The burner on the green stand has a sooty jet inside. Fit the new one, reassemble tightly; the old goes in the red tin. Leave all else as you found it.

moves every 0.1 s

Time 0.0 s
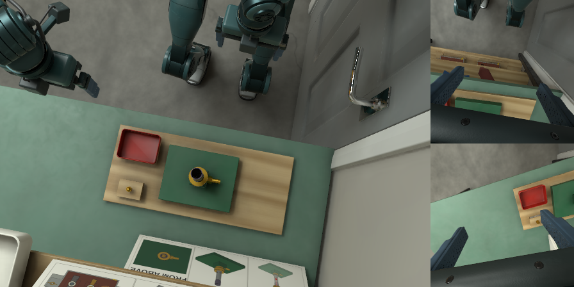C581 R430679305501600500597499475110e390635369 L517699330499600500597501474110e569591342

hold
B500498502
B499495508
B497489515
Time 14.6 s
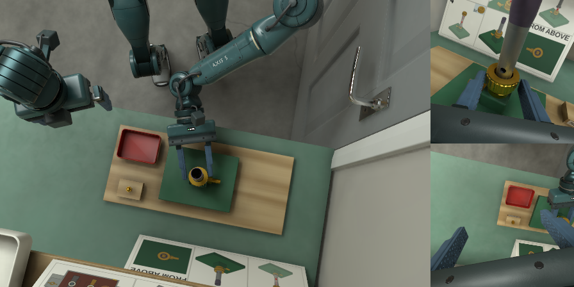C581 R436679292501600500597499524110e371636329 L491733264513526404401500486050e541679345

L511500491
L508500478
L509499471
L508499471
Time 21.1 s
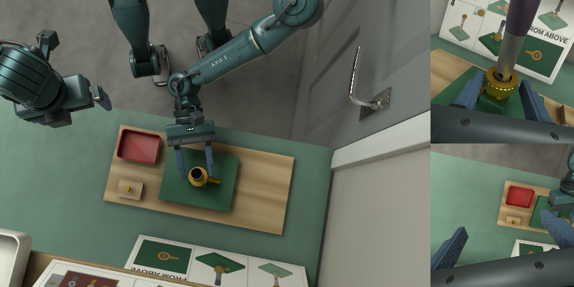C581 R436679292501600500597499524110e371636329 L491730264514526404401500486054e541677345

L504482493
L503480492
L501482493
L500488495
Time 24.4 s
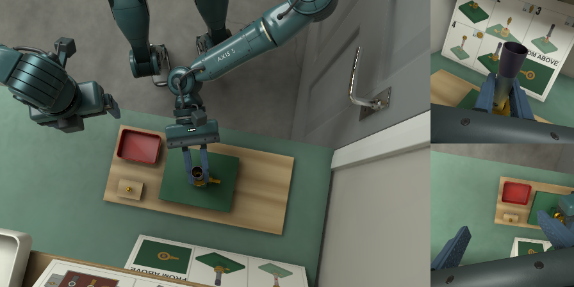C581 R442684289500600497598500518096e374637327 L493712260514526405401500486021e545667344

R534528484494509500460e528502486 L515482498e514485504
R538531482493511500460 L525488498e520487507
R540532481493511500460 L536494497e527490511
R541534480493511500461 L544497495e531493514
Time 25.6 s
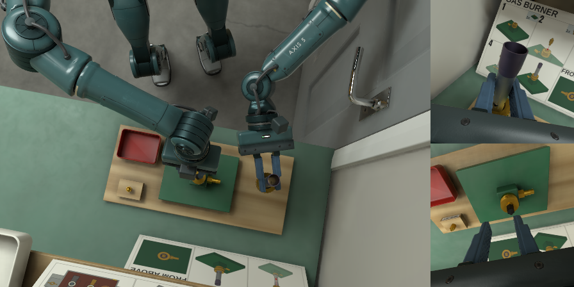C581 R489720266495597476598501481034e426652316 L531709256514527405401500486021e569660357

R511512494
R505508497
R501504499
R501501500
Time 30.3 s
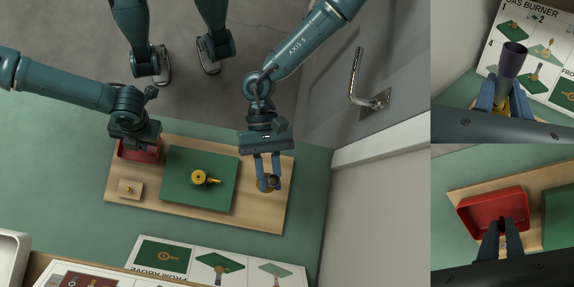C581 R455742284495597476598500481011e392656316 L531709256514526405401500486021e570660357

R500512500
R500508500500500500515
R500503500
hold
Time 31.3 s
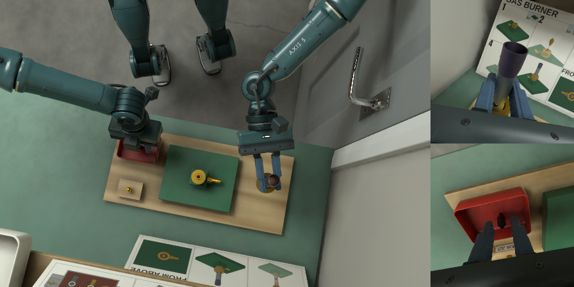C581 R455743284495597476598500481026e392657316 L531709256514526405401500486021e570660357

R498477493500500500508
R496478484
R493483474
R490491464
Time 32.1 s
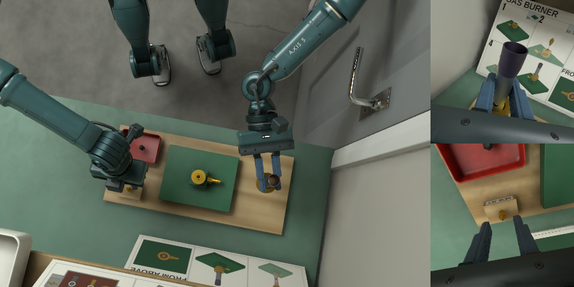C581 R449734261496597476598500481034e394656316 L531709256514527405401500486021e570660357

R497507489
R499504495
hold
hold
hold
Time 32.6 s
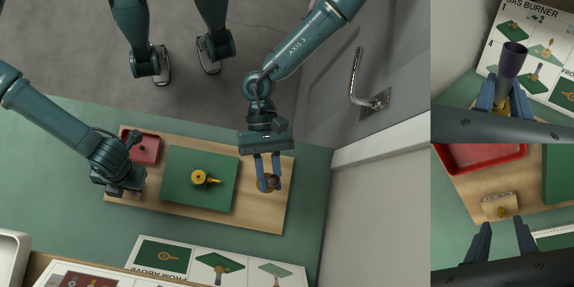C581 R448736258496597475598500481034e395658316 L531709256514526405401500486021e570660357

R500502500500499500492
R500505500
R500510500
R500513500
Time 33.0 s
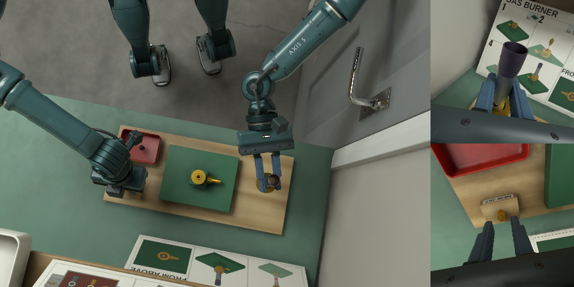C581 R448739258496597476598500482026e395659315 L531709256514526405401500486021e570660357

R500513500
R500512501500500501500
R500509501
R501505500500500500500
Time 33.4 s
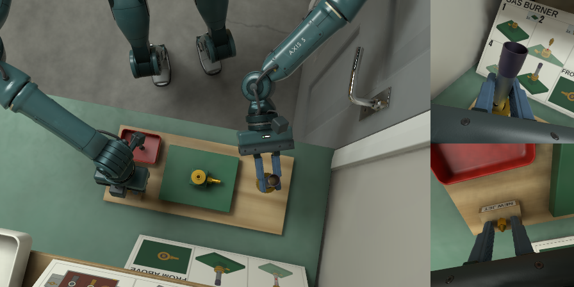C581 R448744258495597476598501482026e397662315 L531709256514526405401500486021e570660357

R500502500
hold
R500500500500500500474
R500500500
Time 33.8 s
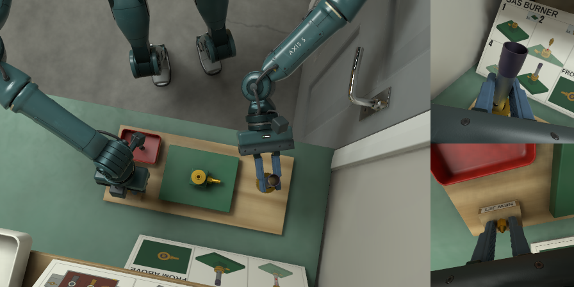C581 R448744258495597476598500482016e397662315 L531709256514526405401500486021e570660357

hold
hold
hold
R500497500
R500493500
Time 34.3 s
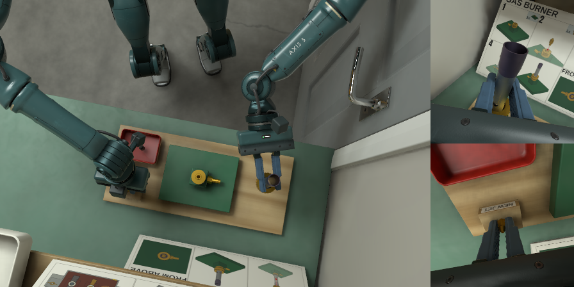C581 R448744258495597476598500482011e397662315 L531709256514526405401500486021e570660357

R503486501
R507481502
R519476503e512486498
R531474505e522485497
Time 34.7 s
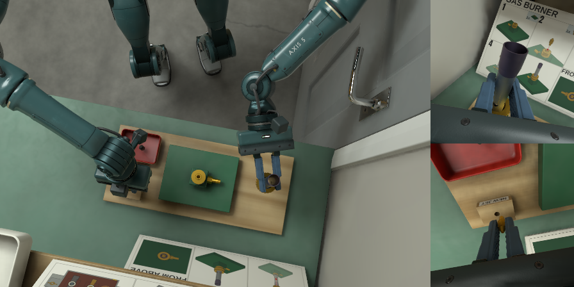C581 R452736259495597476598500482011e398658315 L531709256514526405401500486021e570660357

R541472506
R546472508
R548476509
R548482508
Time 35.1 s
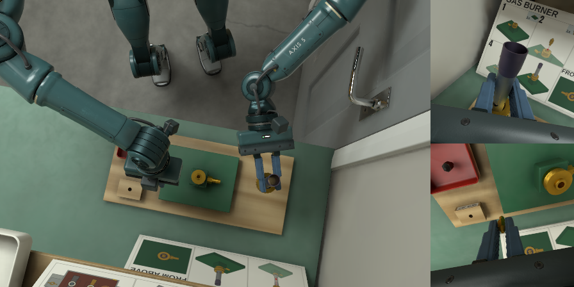C581 R471725262495597476598501482011e412653314 L531709256514526405401500486021e570660357

R546490507
R542497507
R532502506
R522506504
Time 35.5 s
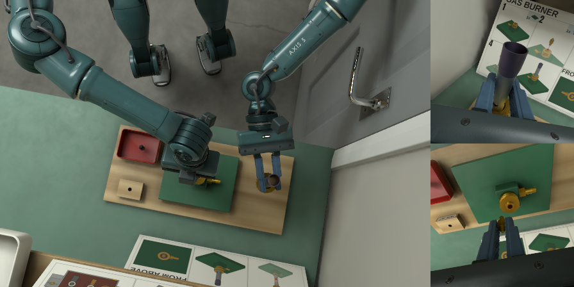C581 R487722264495597476598501482011e428655316 L531709256514527405401500486021e570660357

R512507502
R504505501
hold
hold
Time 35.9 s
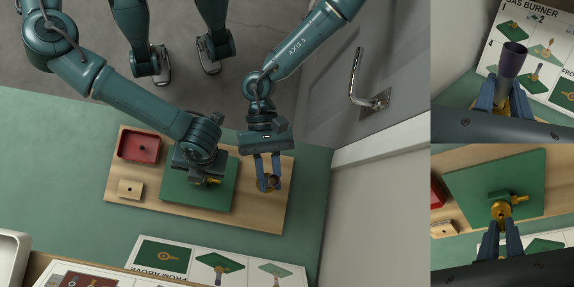C581 R492725265495597476598500482011e431657317 L531709256514526405401500486021e570660357

R500500500
hold
R500501500
R499502499
R499504499
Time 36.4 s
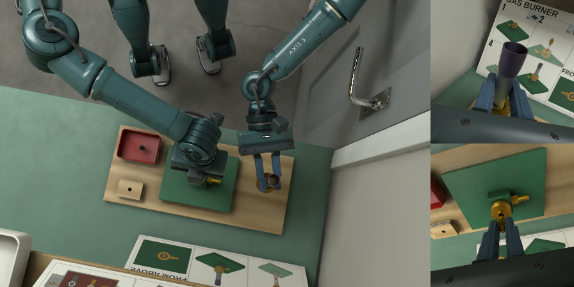C581 R492726265495597476598500482011e431657317 L531709256514526405401500486021e570660357

R500505499
R500506500
R500506500
R500506500
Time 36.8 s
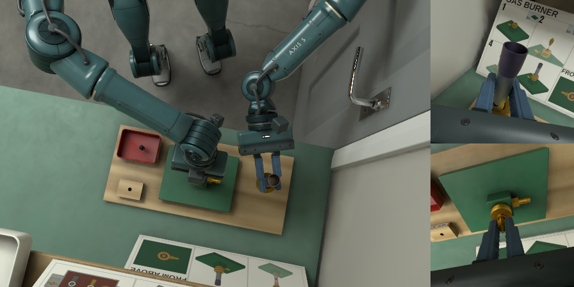C581 R492728265495597476598500482011e432658317 L531709256514526405401500486021e570660357

R500505500
R500505500
R500504500
hold
hold
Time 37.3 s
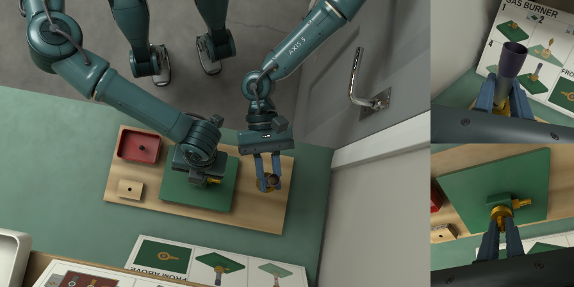C581 R492729265495597475598500482011e432659317 L531708256514526405401500486021e570660357

R500501500500500500517
R500500500 L500500500
R500496500
R499490501500500500525
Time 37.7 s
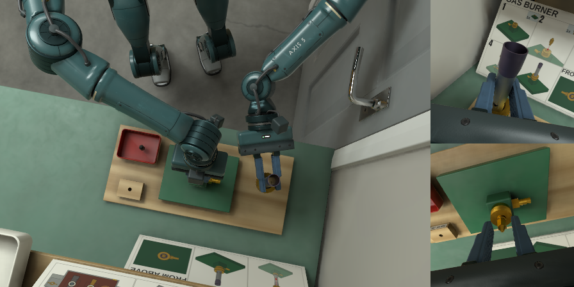C581 R492728265495597475598500482032e432659317 L531709256514526405401500486021e570660357

R495484502
R489480504
R477483510
R465489516
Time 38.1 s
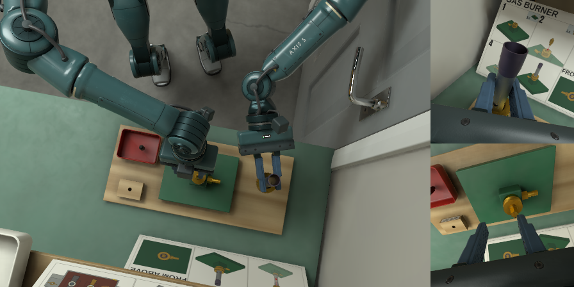C581 R487722267495597475598500482045e424653315 L531709256514526405401500486021e570660357

R455494519
R451496521e447483501
R450497522
R451497522
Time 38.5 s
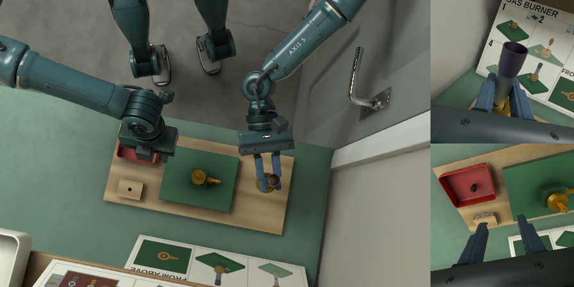C581 R464720277495597475598500482045e401646316 L531709256514526405401500486021e570660357

R456497519
R462498516
R474499512
R484499507 L499499500
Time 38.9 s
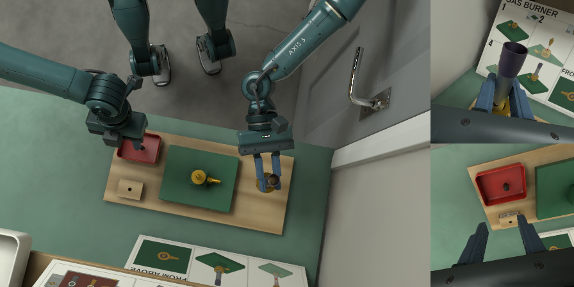C581 R451719283495597475598500482045e385644320 L531709256514526405401500486021e570660357

R493500504 L495500501
R498500501 L488499501
L476499503
R500500500 L466499504
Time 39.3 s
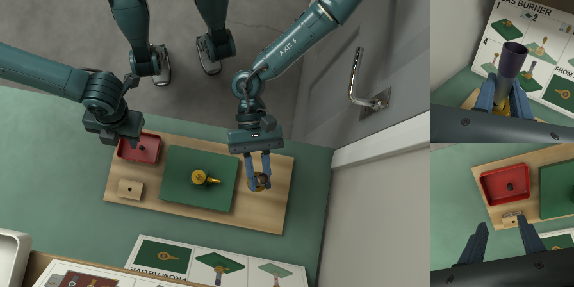C581 R449719284495597476598501482045e383644321 L523709257514527405401500486021e567660355

L457499505
L450499505499500500500
L450499506e468503483
L452501506e466503484
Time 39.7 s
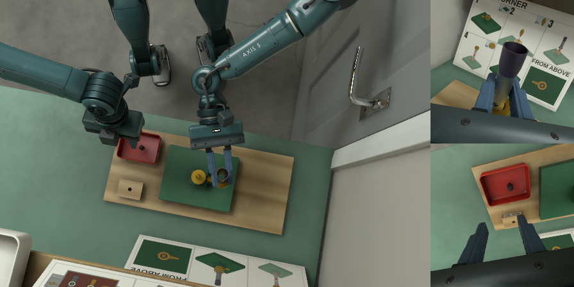C581 R449719284495597476598501482045e383644321 L503708259514526404401500485021e555662348

L462504504
L472507503
L485508502
L493510501500501500500
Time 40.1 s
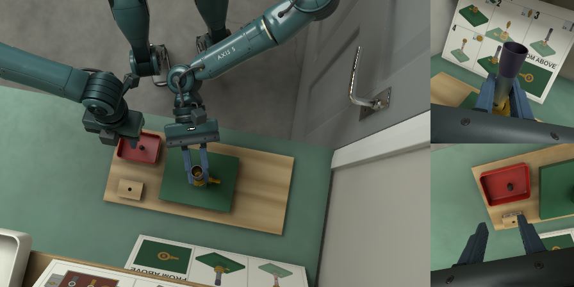C581 R449719284495597476598501482045e383644321 L493711260514526404401500485021e545665344

L498508500
L499505500
hold
hold
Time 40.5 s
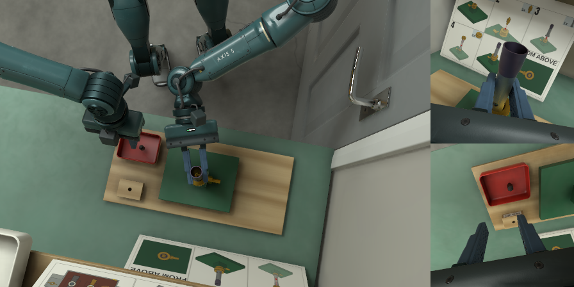C581 R449719284495597476598501482045e383644321 L492714260513526404401500486021e545667344

hold
L500501501
L500503500
L500504500
L500505500
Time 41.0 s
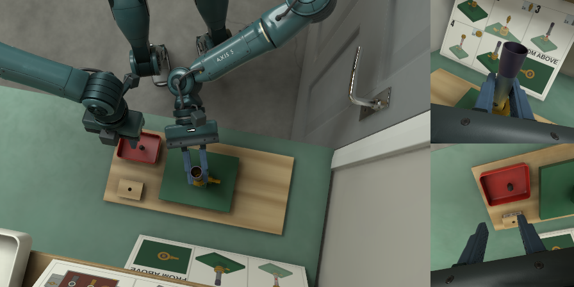C581 R449719284495597476598501482045e383644321 L492715260513526404401500486021e544668344

L500505500
L500505500
L500505500
L500505501
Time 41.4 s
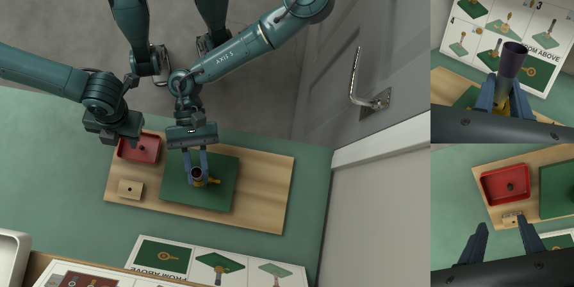C581 R449719284495597476598501482045e383644321 L492718260513526404401500486021e544669344

L500505501
L500505500
L500505500
L500505500
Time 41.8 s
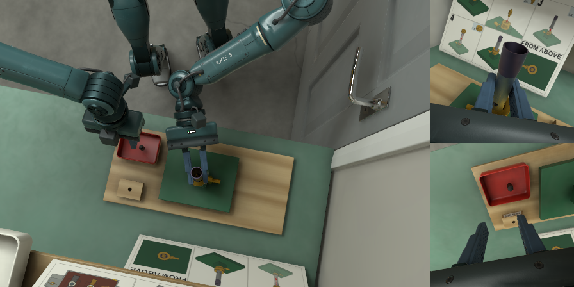C581 R449719284495597476598501482045e383644321 L492720260513526404401500486021e543671344

L500504500
L500502500
hold
hold
L500500500500500500535
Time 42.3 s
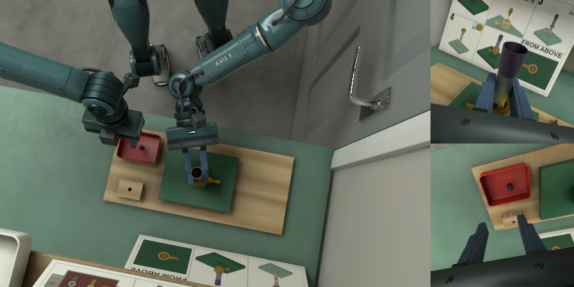C581 R449719284495597476598501482045e383644321 L492721260513526404401500486021e543671344

L500501499
L501511492501500500500
L502521484
L503525482
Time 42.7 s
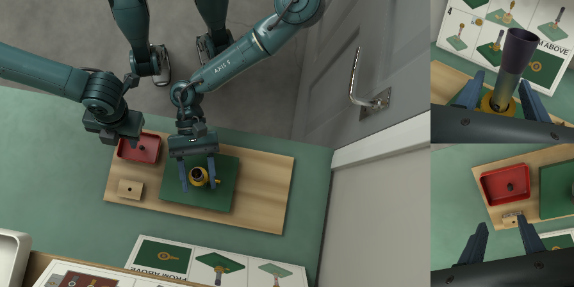C581 R449719284495597476598501482045e383644321 L493725257514526404401501486052e541674344

L503522485
L505514492500500501494
L507506500
L504501512500500500500e508496501
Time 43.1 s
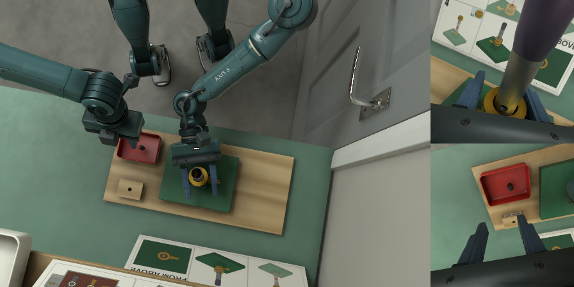C581 R449719284495597476598501482045e383644321 L494732253513527404401500486051e538679344

L502501523e511496502
L501501528e513496503
L500500527
L496500516
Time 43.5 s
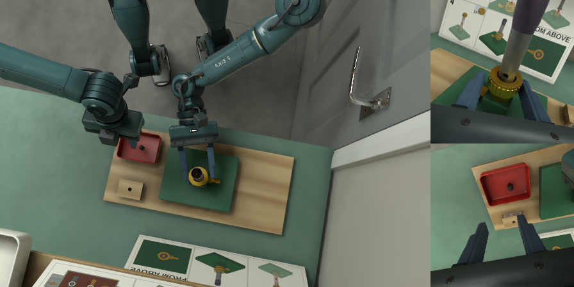C581 R449719284495597476598501482045e383644321 L492732264513526404401500487050e542678345

L491501503
L493500488
L499500477
L500499472
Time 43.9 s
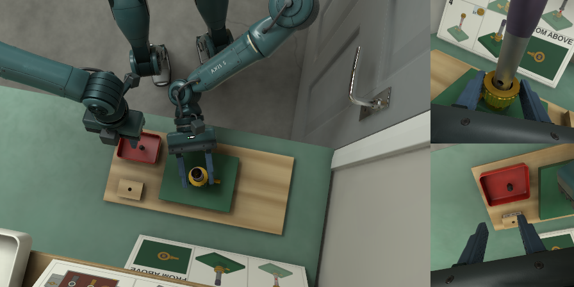C581 R449719284495597476598501482045e383644321 L491732259515526405401500485051e539679344

L501499474
L505499484
L509500497
L508500512
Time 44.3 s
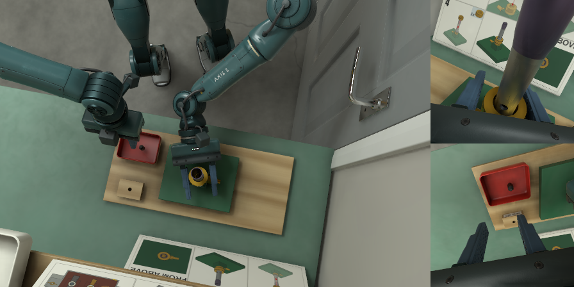C581 R449719284495597476598501482045e383644321 L494732253513527404401500486051e538679344

L502500523
L501500528e512496502
L500500527e510496502
L495500516e500501500
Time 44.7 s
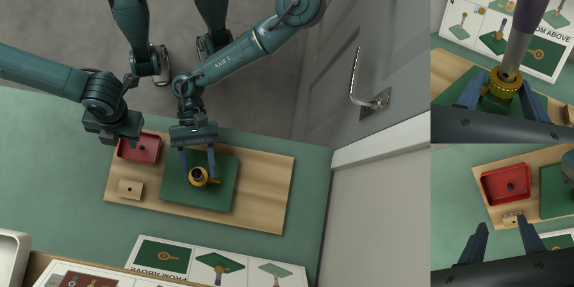C581 R449719284495597476598501482045e383644321 L492732264513526404401500487050e542678345

L491501503e491502498
L493500488
L499500477
L500499472
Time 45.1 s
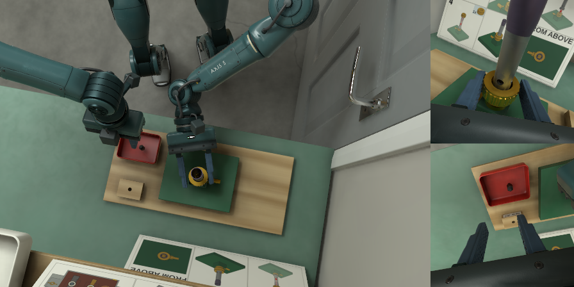C581 R449719284495597476598501482045e383644321 L492732258515526405401500485051e539679344

L501499473
L505499484
L510500498
L508500512
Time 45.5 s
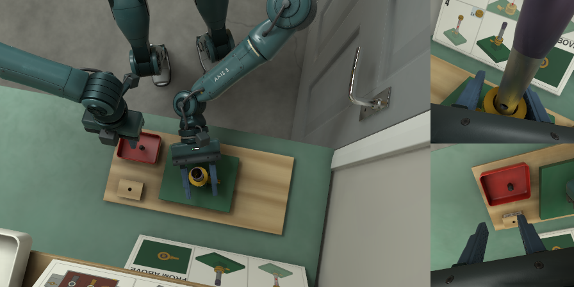C581 R449719284495597476598501482045e383644321 L494732254513527404401500487051e538679344

L502500523
L501500528
L500500527
L495501515e500499500
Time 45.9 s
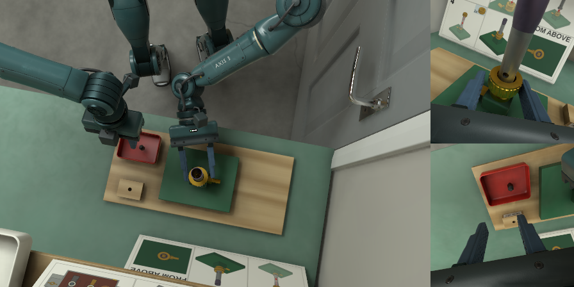C581 R449719284495597476598501482045e383644321 L492732263513527404401500487051e543679345

L491501502e490500497
L493500488
L499500477
L500499472
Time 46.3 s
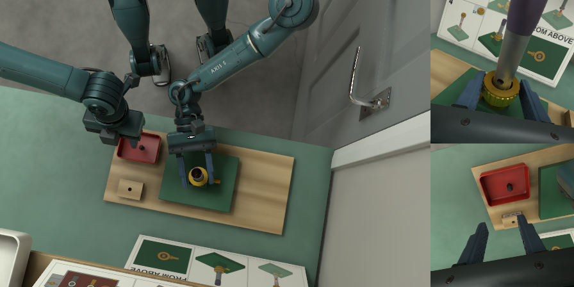C581 R449719284495597476598501482045e383644321 L492732258515526405401500485051e539679345

L501499473
L505499484
L509500498
L508500512
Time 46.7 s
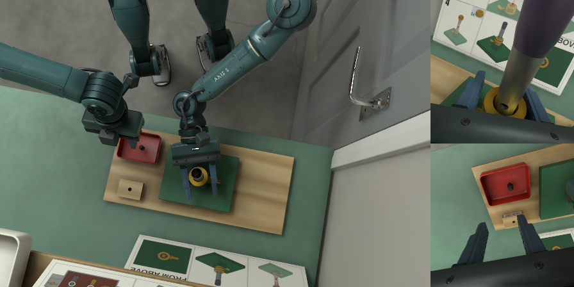C581 R449719284495597476598501482045e383644321 L494732253513527404401500486051e538679344

L502500523
L501500528
L501501527e510497502
L503501517
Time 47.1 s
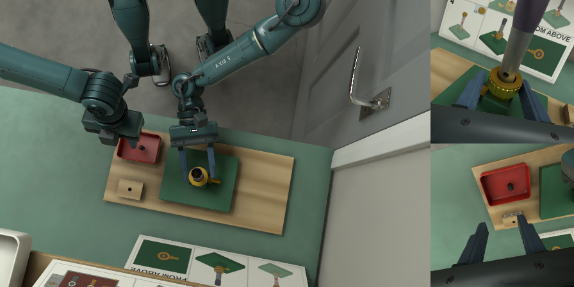C581 R449719284495597476598501482045e383644321 L492732264513526404401500487051e542678345

hold
hold
hold
L498501499
L492501496
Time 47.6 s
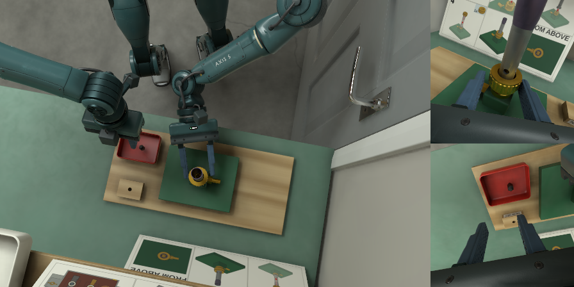C581 R449719284495597476598501482045e383644321 L492732265513526404401500487050e542678345

L493500487
L499500478
L500499472
L501499473
